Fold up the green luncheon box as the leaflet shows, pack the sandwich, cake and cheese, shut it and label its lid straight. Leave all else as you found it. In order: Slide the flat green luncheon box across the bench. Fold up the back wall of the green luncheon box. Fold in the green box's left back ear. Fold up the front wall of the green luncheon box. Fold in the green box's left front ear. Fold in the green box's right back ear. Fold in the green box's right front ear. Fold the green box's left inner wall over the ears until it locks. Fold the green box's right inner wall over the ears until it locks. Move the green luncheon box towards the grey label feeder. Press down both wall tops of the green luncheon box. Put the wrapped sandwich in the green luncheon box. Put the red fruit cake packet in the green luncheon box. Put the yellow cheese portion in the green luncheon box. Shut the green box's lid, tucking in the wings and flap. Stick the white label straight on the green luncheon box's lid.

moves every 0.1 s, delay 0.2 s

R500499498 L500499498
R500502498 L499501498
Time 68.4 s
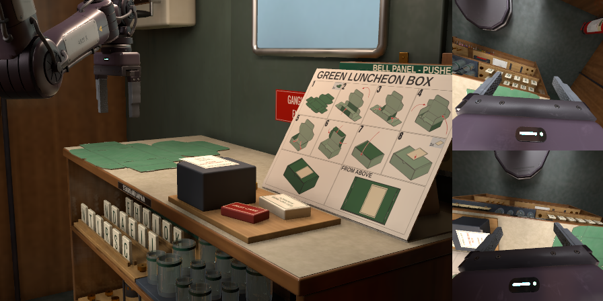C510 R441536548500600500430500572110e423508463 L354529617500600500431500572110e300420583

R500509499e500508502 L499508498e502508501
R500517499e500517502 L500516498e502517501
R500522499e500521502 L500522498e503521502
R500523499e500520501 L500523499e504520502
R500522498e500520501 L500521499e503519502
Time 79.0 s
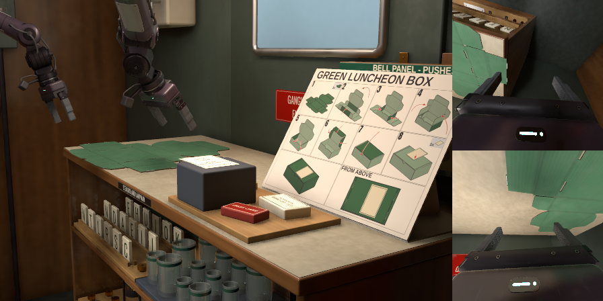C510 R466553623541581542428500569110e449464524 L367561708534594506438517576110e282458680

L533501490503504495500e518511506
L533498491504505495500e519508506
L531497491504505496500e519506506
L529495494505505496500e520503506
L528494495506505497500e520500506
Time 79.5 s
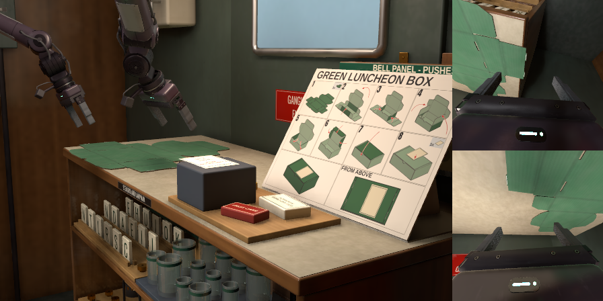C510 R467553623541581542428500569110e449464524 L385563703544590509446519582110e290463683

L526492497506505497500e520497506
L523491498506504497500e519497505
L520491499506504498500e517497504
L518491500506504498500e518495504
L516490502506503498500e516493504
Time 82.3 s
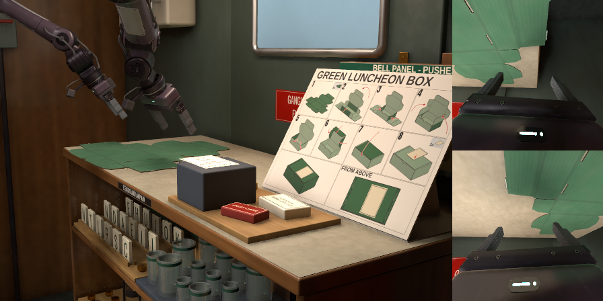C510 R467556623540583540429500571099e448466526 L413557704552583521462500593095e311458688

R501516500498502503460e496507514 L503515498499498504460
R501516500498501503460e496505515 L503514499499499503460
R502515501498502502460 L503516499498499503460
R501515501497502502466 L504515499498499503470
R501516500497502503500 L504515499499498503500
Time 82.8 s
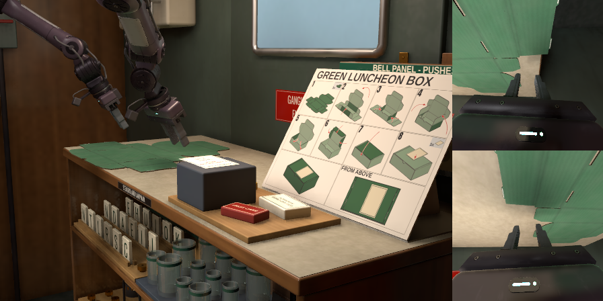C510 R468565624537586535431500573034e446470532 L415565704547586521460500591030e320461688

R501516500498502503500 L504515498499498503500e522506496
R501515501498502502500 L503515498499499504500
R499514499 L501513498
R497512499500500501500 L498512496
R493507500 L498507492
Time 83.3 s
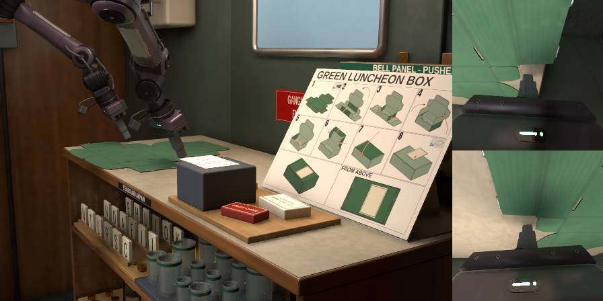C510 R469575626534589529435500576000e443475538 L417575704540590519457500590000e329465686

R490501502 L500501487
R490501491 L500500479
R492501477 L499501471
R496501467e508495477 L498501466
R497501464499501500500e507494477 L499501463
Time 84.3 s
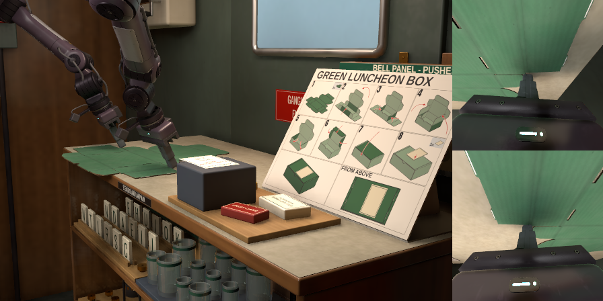C510 R464578608534589529435500576000e446474523 L417577684541589520458499591000e330468685

R497501468499501500500e500496478 L499501464
R498501470e499497480 L499501464
R498501474e499496483 L499501465498501500500
R497501480 L500501475
R498501487 L501501486
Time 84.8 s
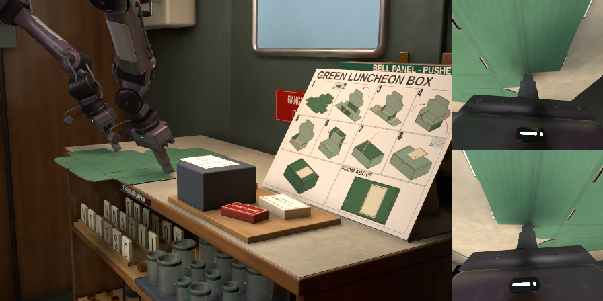C510 R463578591535589529436500577000e447471509 L416577666540589520458498591000e334470684

R499501493 L501501492
hold
hold
R496488495 L500497499488506503500
R490476493 L499493503476511506500
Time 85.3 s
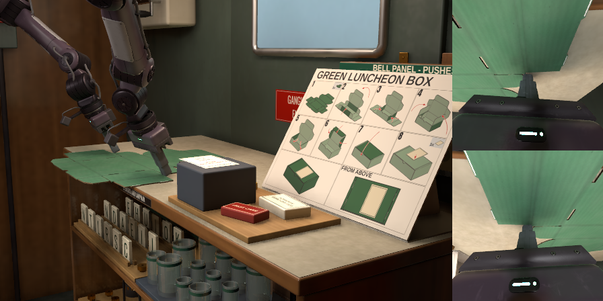C510 R462578586534589529436500577000e446470504 L416578662540590519459499591000e335470683

R480480492500502500500 L498488508473512507500e495488504
R468493491500504500500 L497486509473512507510e504490501
R463500490500504500500e499504499 L497486509473512507506e515496497
R464501489500504500500e499505501 L498487507473512507520
R466501489500505500500e499507501 L501488505475511507500
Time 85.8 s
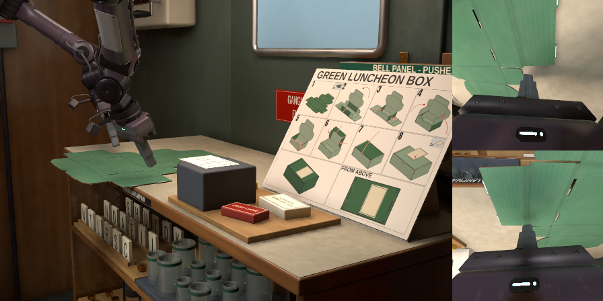C510 R454571582535590527439500579000e446468499 L416574664531593478474530592000e332466685

R468502489500504500500e498509502 L504491502477510506540
R474505491500503500500e498509504 L506492501480508505532e554512470
R479511491500503500500e498510505 L507494501483507504500e550518465
R482513493 L507494501486506503500e541527461
R488512496500501500500 L504494499492504502500
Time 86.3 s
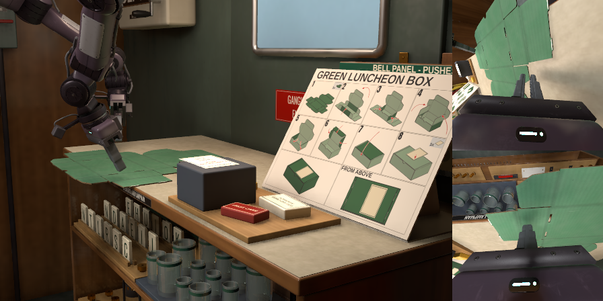C510 R435573577537590524445500584000e445472499 L417569668511573432485568571011e353469677

R496508499
R499507499
R499508500 L497500498
L501501489
L504502479
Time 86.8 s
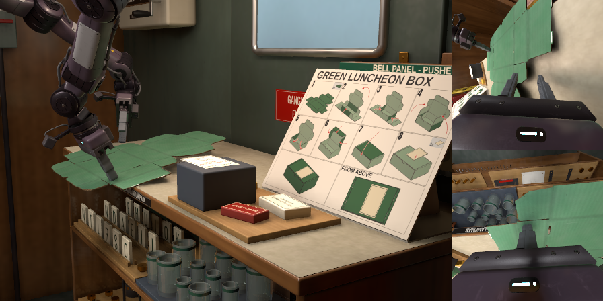C510 R432578575538590524447500584000e444475501 L419567668505566425487575565042e363475667

L505502473
L505502472499500501488
L506499475497500505500
L505496480495500509460
L503496488496500506460
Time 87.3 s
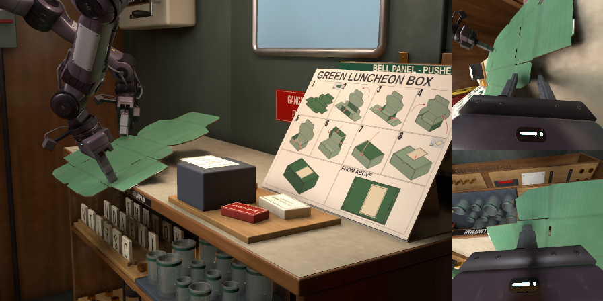C510 R431579575537590524446500584000e444476501 L422569657504565424485576564042e363474667

L500498494498500502469
R501502500
L498500502
hold
R501502500 L499500502501500499500
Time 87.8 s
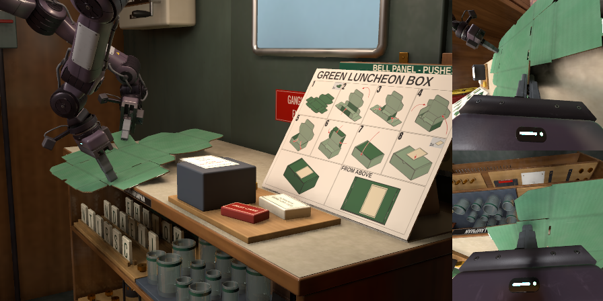C510 R431579575537590524446500584000e444476501 L424568652500561421480578560003e368477661

R503492500502500502500 L497503501506499492500e488495515
R505479500504499504500 L494505500511500483500
R508477502507499509500 L493503498511503476500
R511488505512498516500 L493503499510504472500
R516497508516497520500e491486470 L493504499510506470500
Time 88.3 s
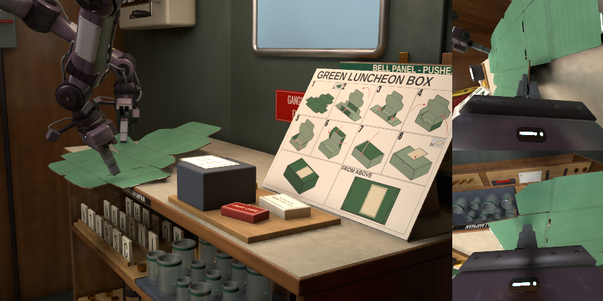C510 R433573576532590528446494584000e444473497 L423569652510567427493574567002e361475669

R519499508518497520500e492490478 L494505499509508469500
R520503508517497519500 L495505499509510470500
R519510508514498517500 L496504499509511471500
R513514505510498512500 L496505499510512472500
R504513502505499505500 L496505499511513473500
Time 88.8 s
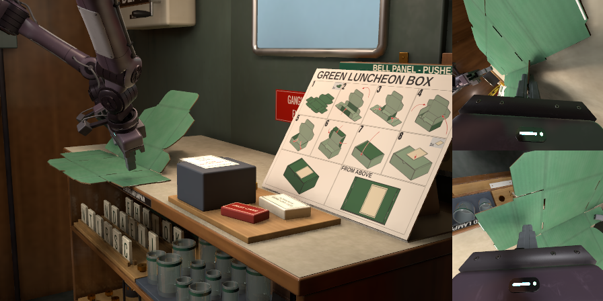C510 R443573580499584554452452574000e440466483 L420570651538564433539554574002e334477682

R499508501 L496506500512514474500
R498504501 L496507500513515475500
L497507500515515476500
L497508500517514476500e498498501
L498508500518513476500e496497501
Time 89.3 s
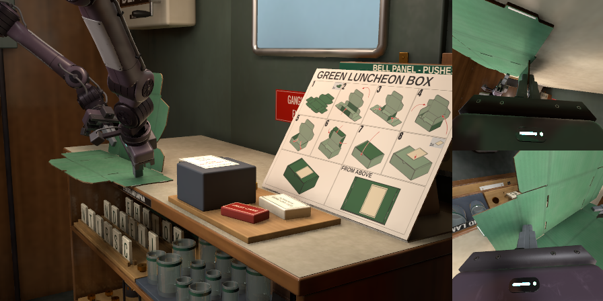C510 R445577581492580560455444569000e440470485 L418570651549554432576512564002e327479683

L497508500520512477500e496497502
L497508499521511478500
L496508499522510479500
L497508499523510480500
L497507499523510481500
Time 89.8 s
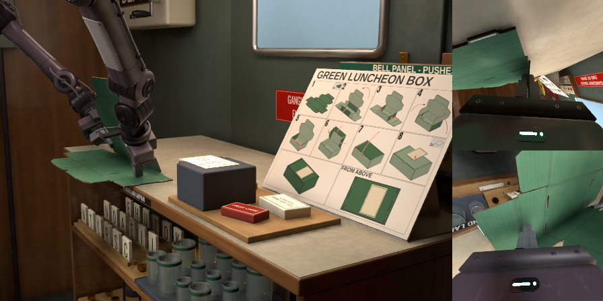C510 R445577581492580560455444569000e440470485 L417570650557552437582458539002e324477684

L497506499519507485500
L498505500510503493500
L499504501499498503500
L501503502489494513500
L501503503483491519500
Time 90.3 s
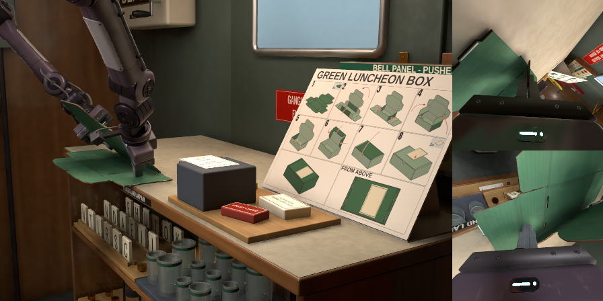C510 R445577581492580560455444569000e440470485 L416571649564553444571431515002e320475685

L501504503481490520500
R499504499499500500500 L500505502482489521500
L500505502483489522500e513502498
L500505501483488523500e512502498
L499506501484488524500
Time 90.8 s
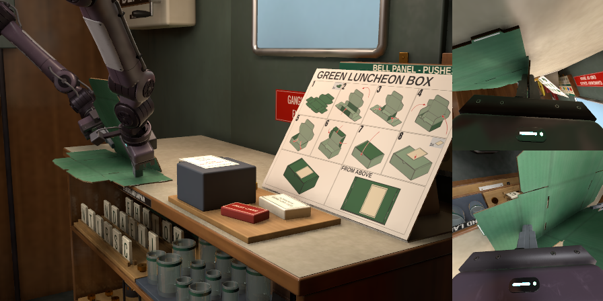C510 R445577581492580560455443569000e440470485 L418571650557553437582461542002e323477684

L498506500485488524500
L497506499486487524500
L497506499488489523524
L497506499489495521500
L494502504491499515500
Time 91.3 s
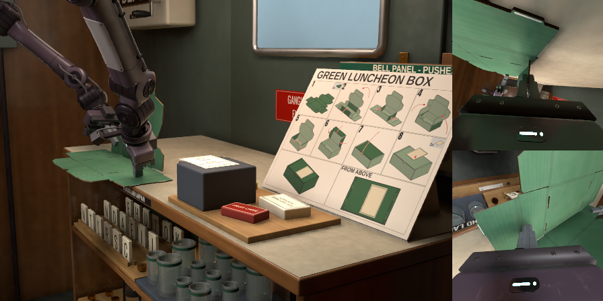C510 R445577581491580560455443569000e440470485 L420570652551555434575510566002e326478683

L489495512496500508500
R497496502497501499500 L486487520499500503500
R494482507494501498500 L485483525
R490478518493500496500e509490515 L487486522
R485485532493500495500e514497533 L493493507
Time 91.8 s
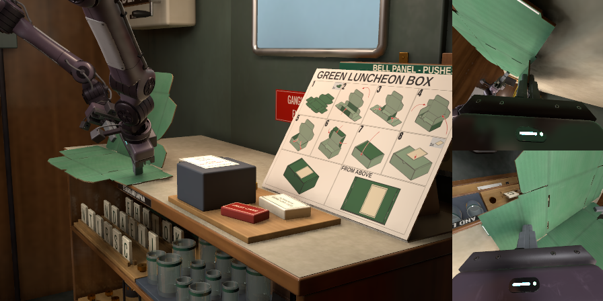C510 R445576583492580560455443569000e441470485 L417568655542556429568533566002e329476683

R481496537492500495500e515503544 L498499501
R481500539492500495500
R482500538493500495500
R481500537493500496500
R482505534493500496500e501508553
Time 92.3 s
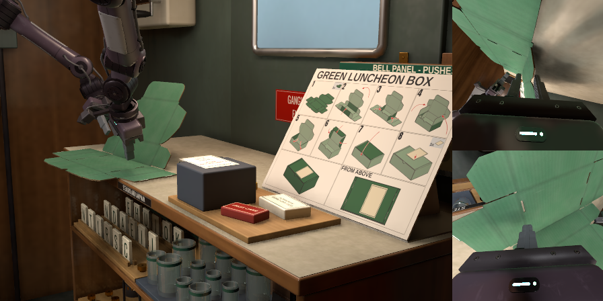C510 R436570602499588547451459577000e446469502 L414564661542557429567533566026e326473685

R485516528495500496500e496512548
R491520519497500498500e494513533
R497517506e495510516
R500510499e498504506
Re499503502
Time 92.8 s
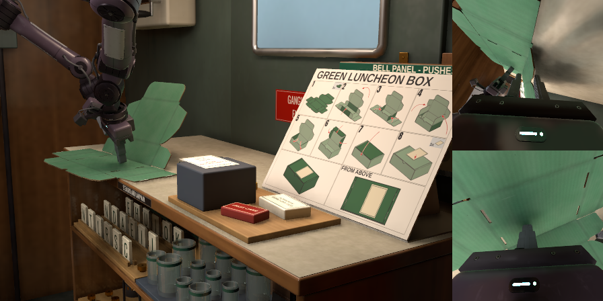C510 R429577617505592538449469580000e446475526 L414564661542557429567533566026e326473685

hold
hold
hold
hold
hold
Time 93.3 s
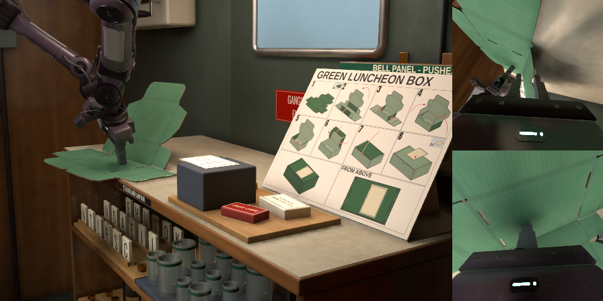C510 R429577617505592539449469580000e445475527 L414564661542557429567533566026e327473685

L487493509504501500492
L474489518509502501484
L470497511516504501500
L472508496523507502480
L474513490526508502500
L475515489526507502495e488487502
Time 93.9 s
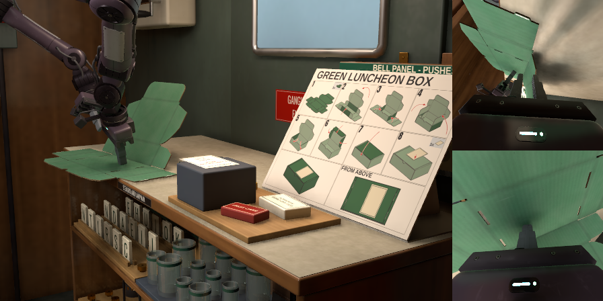C510 R429577617504592539449469580000e445475527 L407562666540564434568527568020e319467687

L478523487520505502500
L484530486512503501500
L491526490506502501500
R500505495499501500500 L499515495
R502505490500504500500 L509506497500504500500
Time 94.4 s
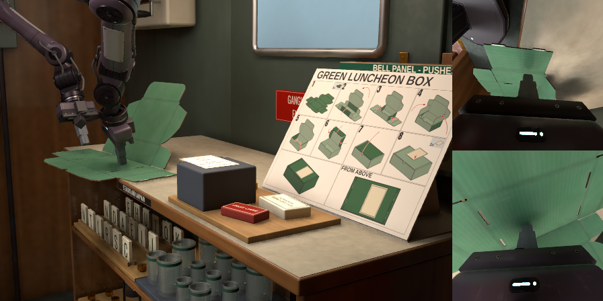C510 R429577617505592539449468580000e445475527 L393574660531588463576500565000e313463687

R503505483500508500500 L518505495500507500500
R504505478499509500500 L525505493500509500500
R504505479499509501500 L525505492500509500500
hold
R500505495 L504505497500502499500
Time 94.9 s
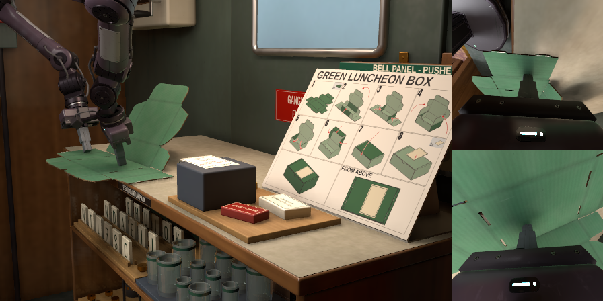C510 R429577614508592539455468584000e446476523 L395577658528588462581500559000e322465687

R499505498
hold
L500505497
hold
L501502498499499501500
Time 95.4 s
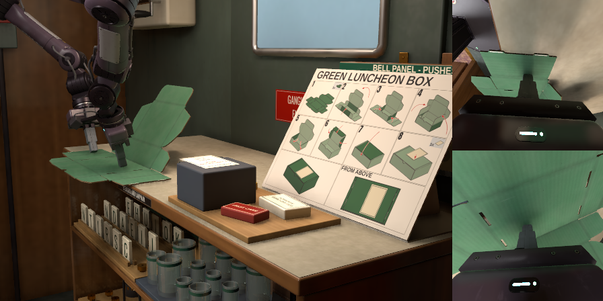C510 R430577611510592538461468586000e446477521 L400577657525588460585499553000e325466686

L505489502497496502500
L510477508495491503500
L516481513491484506500
L519494514487479509500
L521501514485477509500
L523502515486476509500
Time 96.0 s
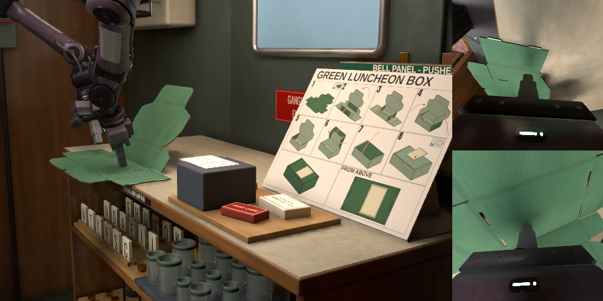C510 R430577611510592538461468586000e446477521 L404571661526586457577508564000e325465687

L522503515486476509500e519512493
L523503512486478509500
L527506500490483507500
L527507486494488504500
L505499480497494502500
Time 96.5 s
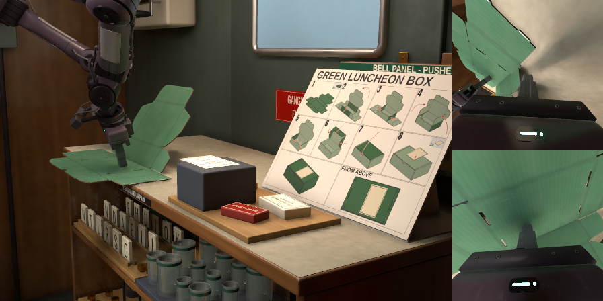C510 R430577611510592538461469586000e446476521 L415572668532579448543537582000e334471683

L482489481500499500500
L479487485504505494500
L486491487507510490500
L491494487508513488500
L493494486509514487500
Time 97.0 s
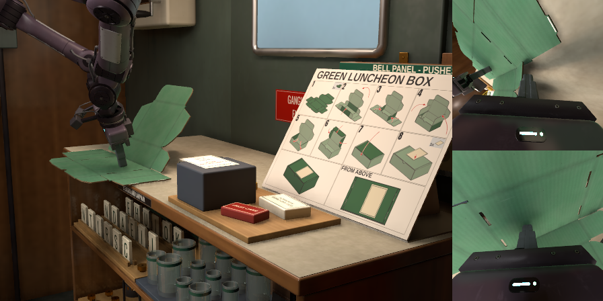C510 R430577611510592538461469586000e446476521 L418571661537576447532543584000e330473684

L496492480512515484500
L499491474515515482500
L505492471514510485500e494498501
L511495472512504490500e503500500
L515499477512500493500e509502499
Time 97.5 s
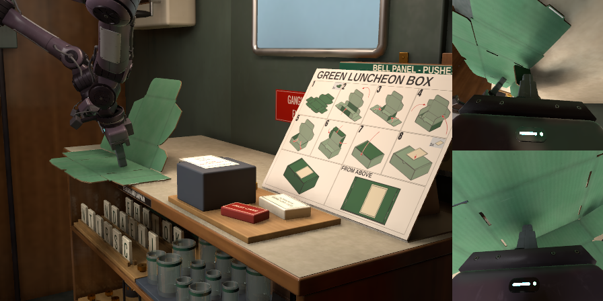C510 R430577611510592538461469586000e446476521 L415567652544576453562512578000e321470686

L517502482513499494500
L517504487512500496500
L515506491511500497500
L514507496510499497500
L512507498508499497500
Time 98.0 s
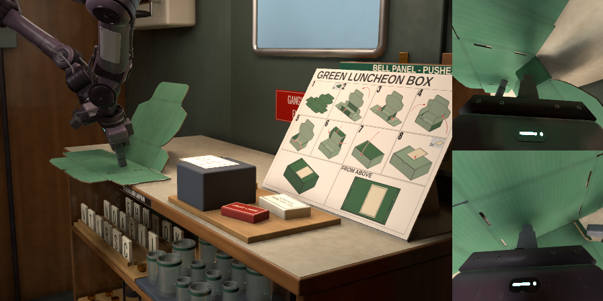C510 R430577611510592538461469586000e446476521 L422567641554579470564485575000e325472685

L508504499505499499500
L500500500500500500500
L484493508489501503500
L468488518479501507500
L466489529479501509500
